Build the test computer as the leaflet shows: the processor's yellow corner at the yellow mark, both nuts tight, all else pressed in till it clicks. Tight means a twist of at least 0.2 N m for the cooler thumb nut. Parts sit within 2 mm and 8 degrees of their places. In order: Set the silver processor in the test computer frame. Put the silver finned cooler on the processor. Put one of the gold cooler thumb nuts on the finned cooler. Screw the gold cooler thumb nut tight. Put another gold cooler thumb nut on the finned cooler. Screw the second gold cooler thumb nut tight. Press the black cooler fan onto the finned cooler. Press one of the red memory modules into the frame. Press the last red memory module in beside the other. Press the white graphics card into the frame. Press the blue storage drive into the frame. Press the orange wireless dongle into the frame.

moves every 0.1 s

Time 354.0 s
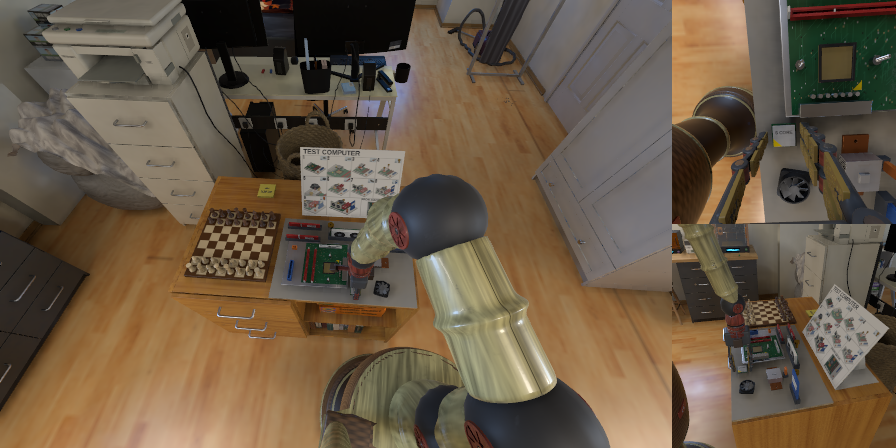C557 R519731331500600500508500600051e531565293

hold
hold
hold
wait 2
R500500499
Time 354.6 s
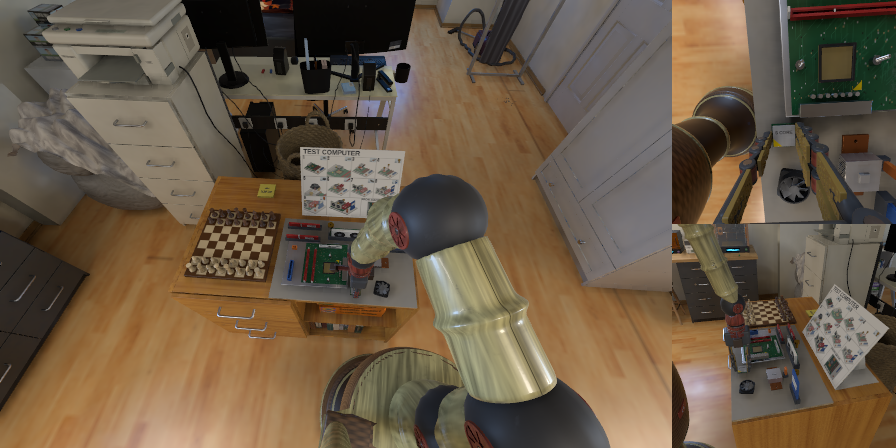C557 R519731331500600500508500600038e531565293

R500501499500500500491
hold
hold
hold
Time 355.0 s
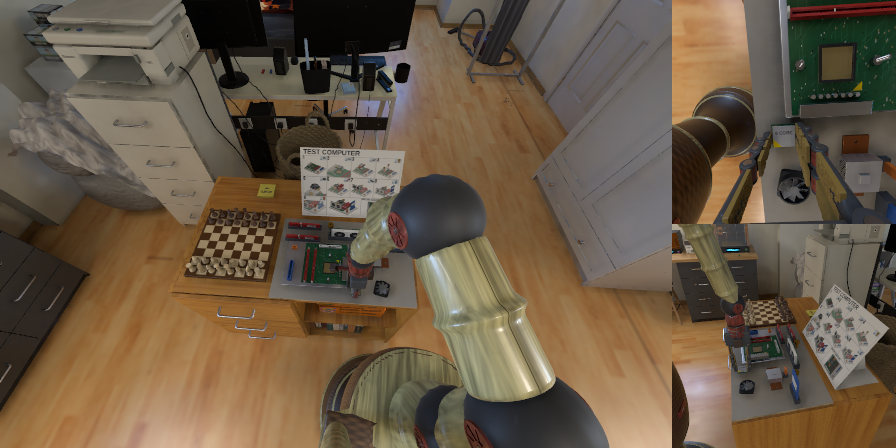C557 R519732331500600500508500600036e530565293

hold
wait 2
R501500499500500500492
hold
hold
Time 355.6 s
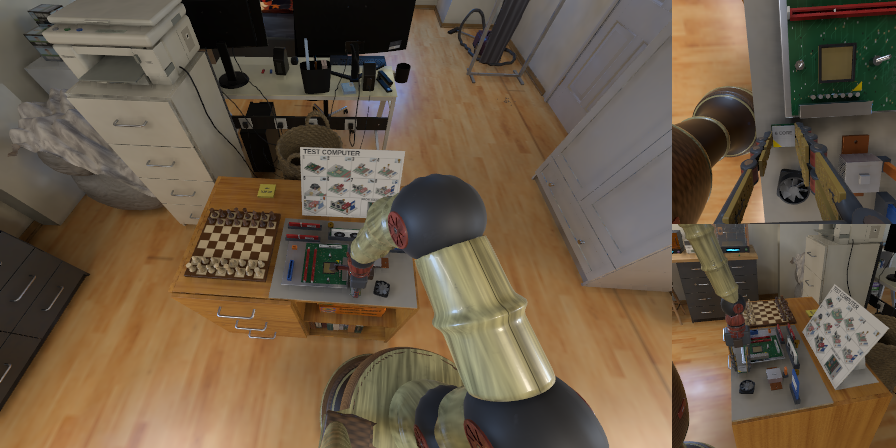C557 R519732331500600500508500600035e531565294

R501494499
R500486499500498500500
R498475501501492500500
R496468502500485500500
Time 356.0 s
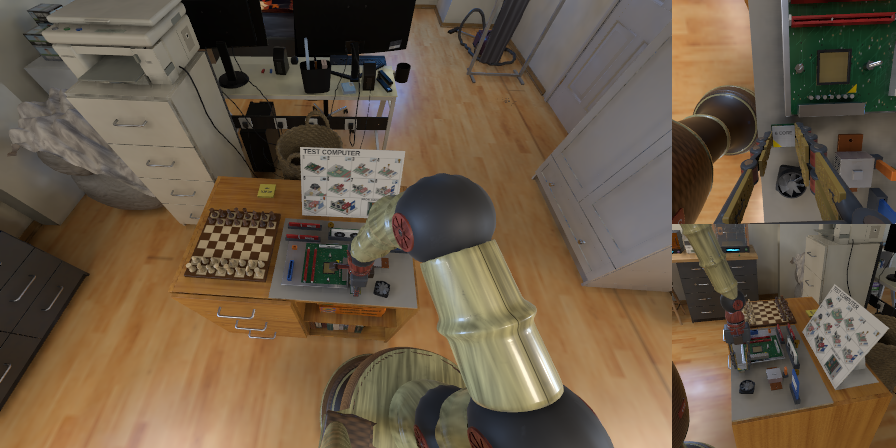C557 R518727331500600500504500600035e531562290

R491469507500475500500
R485474513499465500500
R478484518499457500500
R474492521500452500500
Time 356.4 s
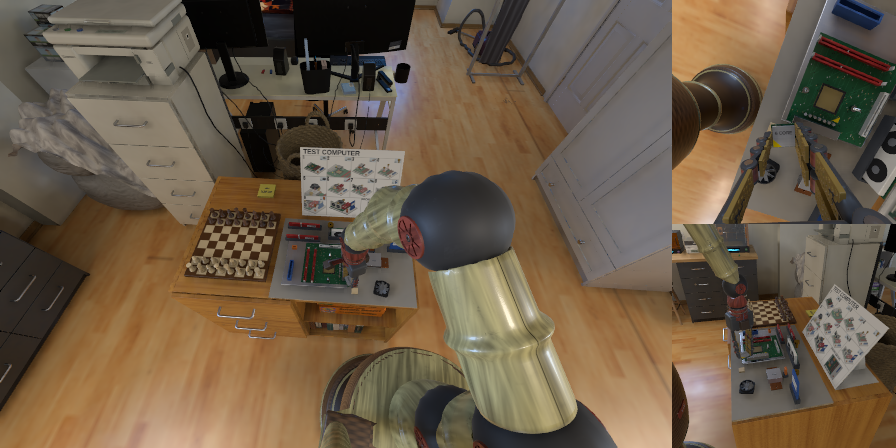C557 R512717337500600500459500591035e530557287

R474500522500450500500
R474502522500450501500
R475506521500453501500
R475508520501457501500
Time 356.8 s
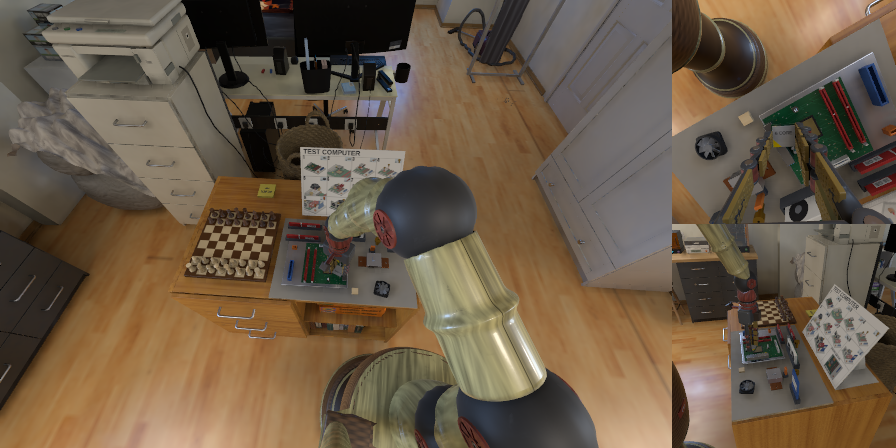C557 R502718346500600499410501544035e525561293

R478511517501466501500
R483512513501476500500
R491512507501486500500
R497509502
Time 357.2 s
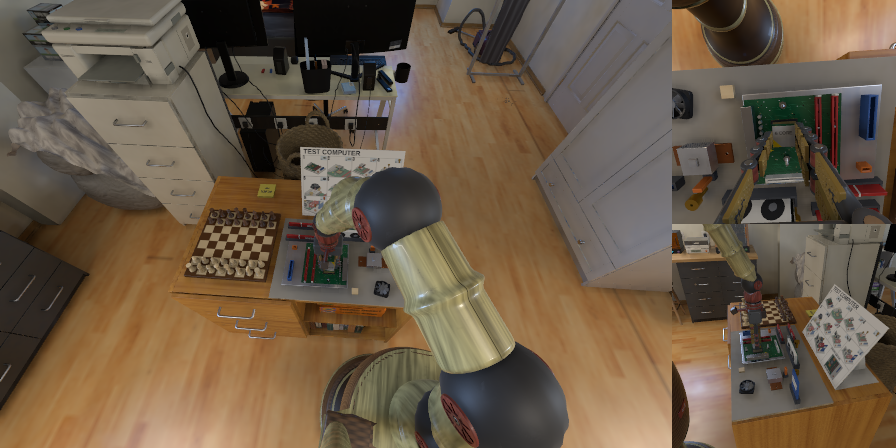C557 R495724352501600500400501508035e520567298

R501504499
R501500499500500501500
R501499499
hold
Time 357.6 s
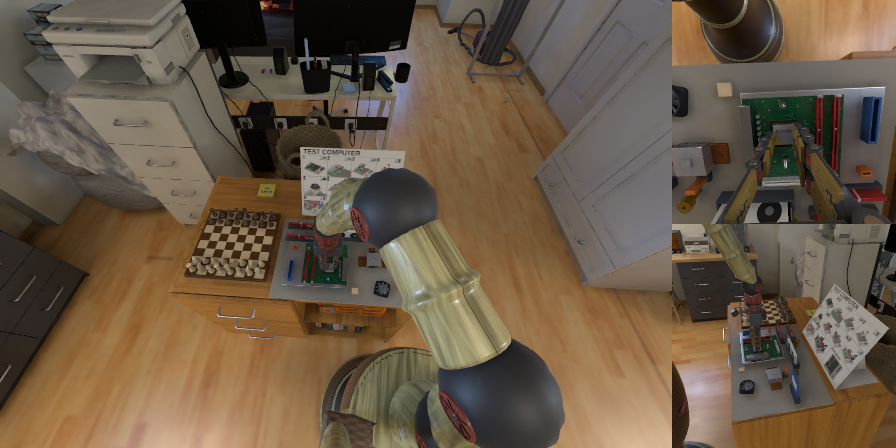C557 R495725352500600500400500507027e519568299

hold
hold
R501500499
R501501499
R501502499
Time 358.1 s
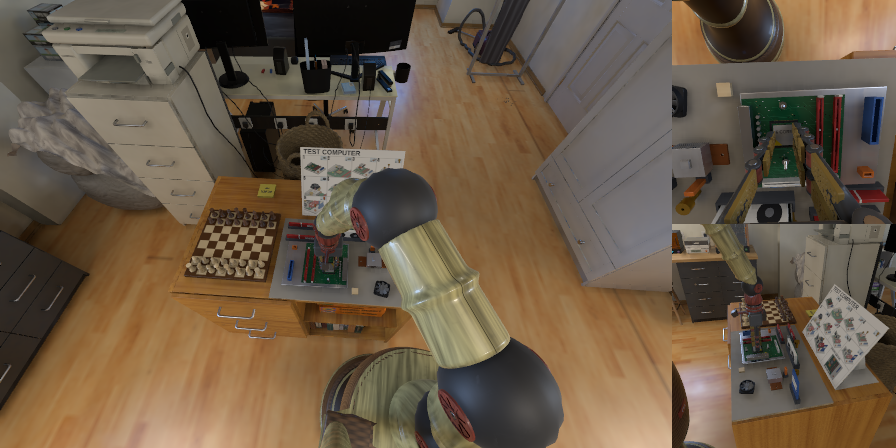C557 R495726352500600500400500507027e519569299

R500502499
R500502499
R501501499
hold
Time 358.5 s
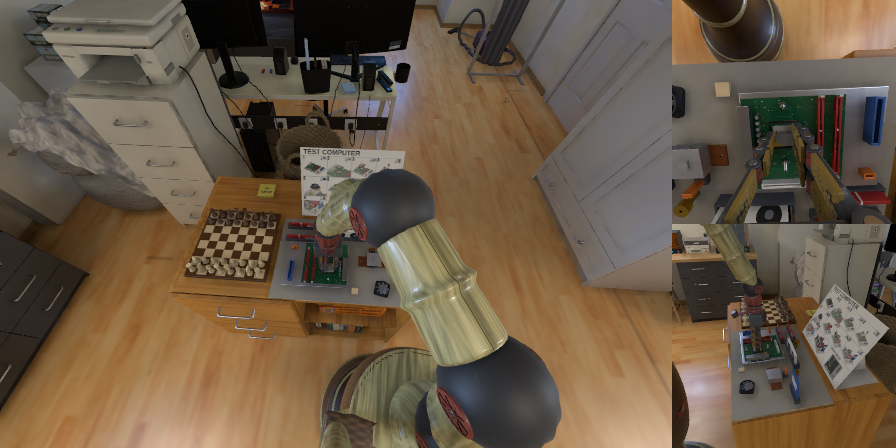C557 R495727352500600500400500507027e519570300

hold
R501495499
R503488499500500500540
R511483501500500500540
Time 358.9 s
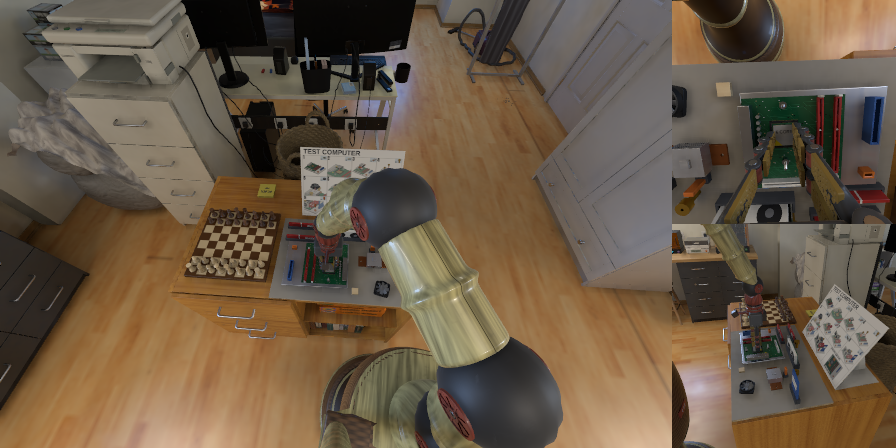C557 R495725352500600500400500507027e520568299

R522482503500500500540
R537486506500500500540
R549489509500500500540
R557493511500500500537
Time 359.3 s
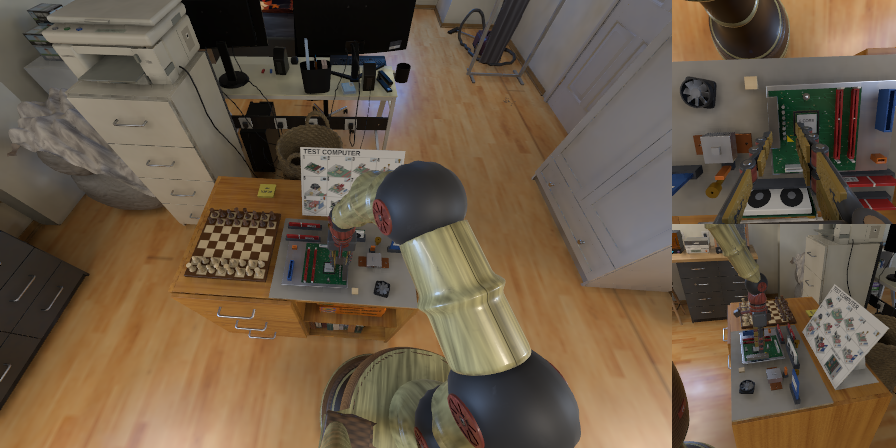C557 R508720355499600500400499507042e528564298

R559494511
R555497510
R548500509
R539504507
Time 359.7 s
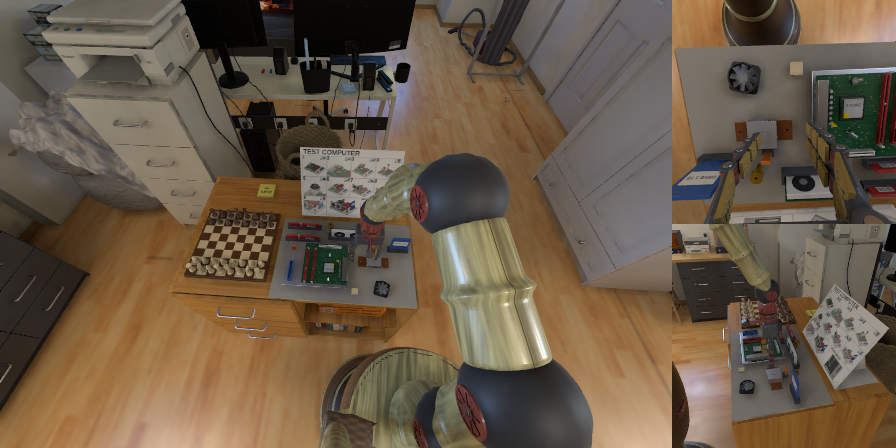C557 R530719359499600500400499507071e539563300

R530506505
R518508503
R508508501
R502505499
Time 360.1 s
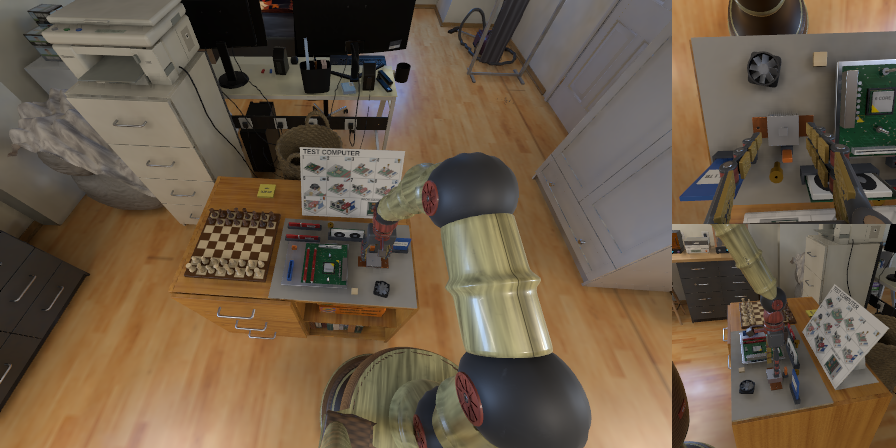C557 R538723360499600500400499507071e543566303

hold
hold
R501502498
R501505498500501499500
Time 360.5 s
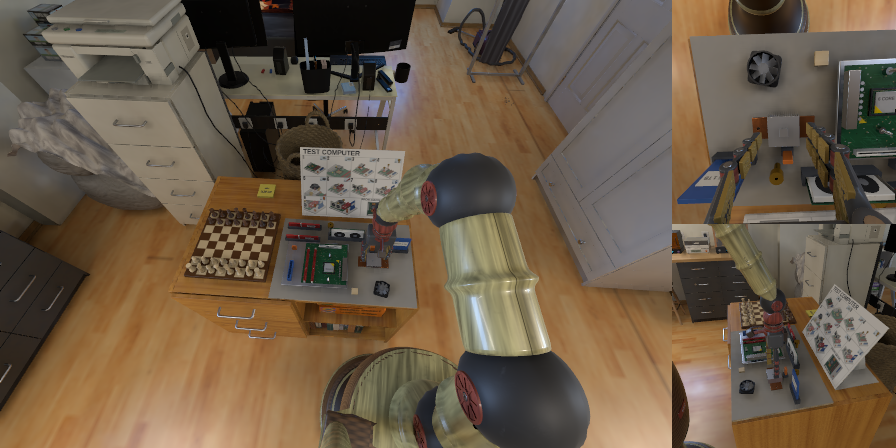C557 R538724360500600500400500507071e543566303

R501509498
R501510499
R501512499
R501511499
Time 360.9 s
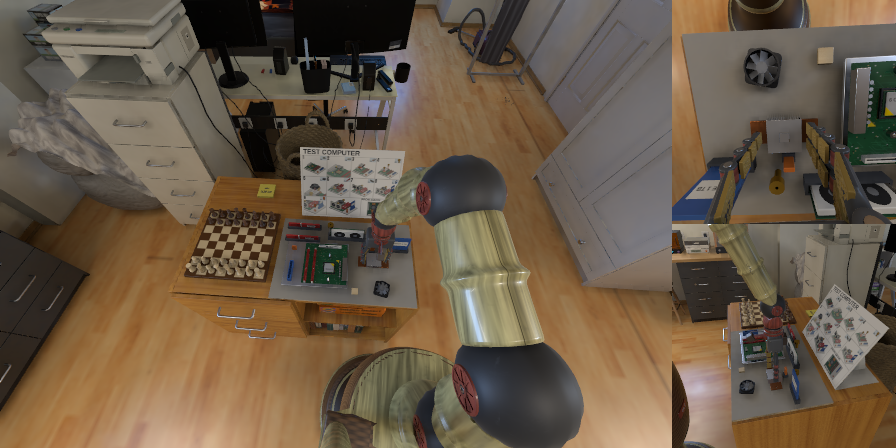C557 R538729360501600500400501508071e543569306

R501508499
R501504499500500500475
hold
hold
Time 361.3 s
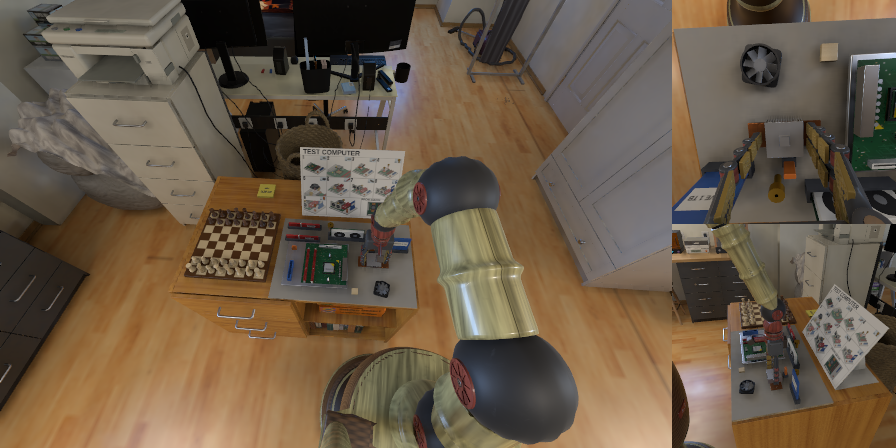C557 R538731360501600499400501508071e542571307

hold
hold
hold
hold
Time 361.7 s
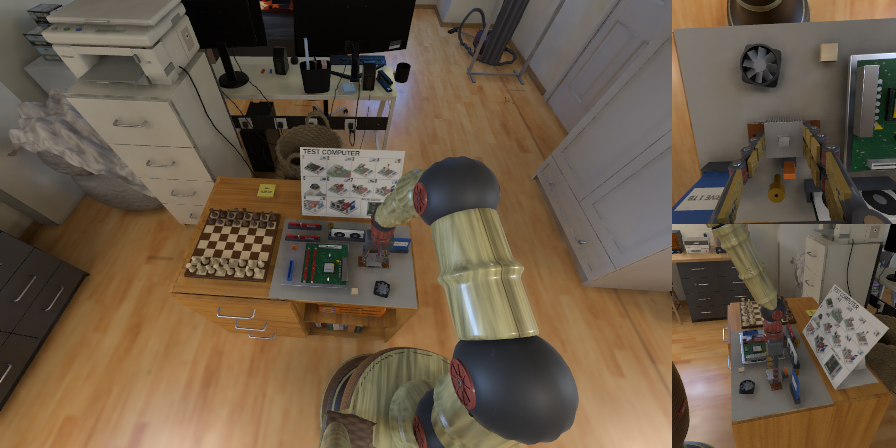C557 R538731360501600499400501508056e542571307

hold
hold
hold
R501497499
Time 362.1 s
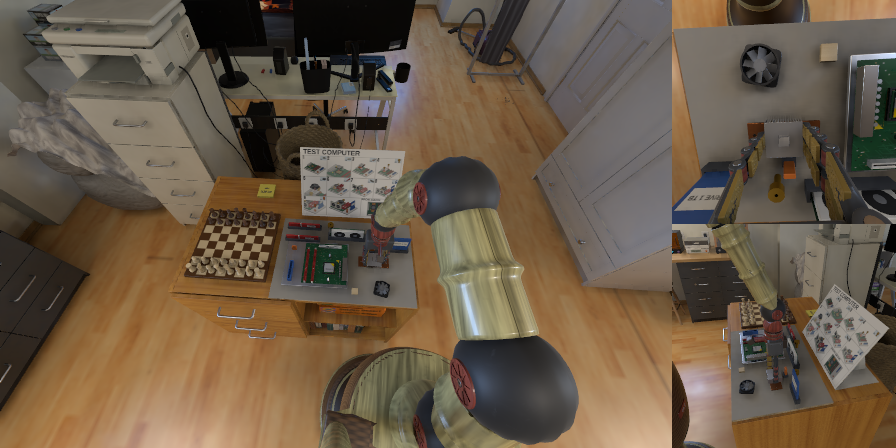C557 R538731360501600499400501508055e543571307

R500490499501499500500
R498481499501497500500
R490470498500488500500
R480463495500478500500
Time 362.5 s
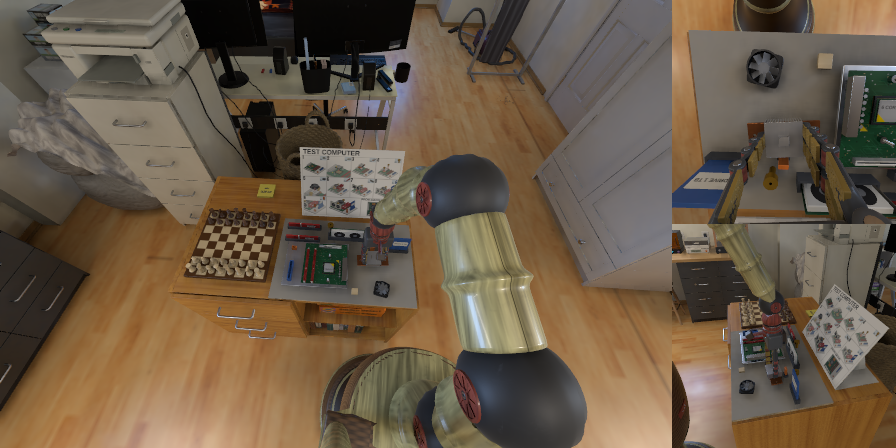C557 R535724359501600500400501497055e542567303

R464465493500465500500
R452471489499454500500
R444479488499447500500
R443484488499444501500
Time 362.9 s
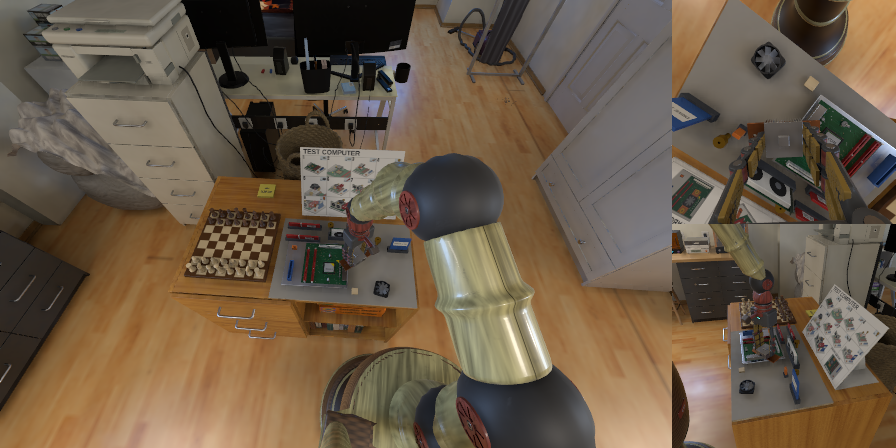C557 R516714356501600500422501437055e534560296

R445491488499444501500
R449496489499447501500
R459504491500456501500
R471510493500466501500
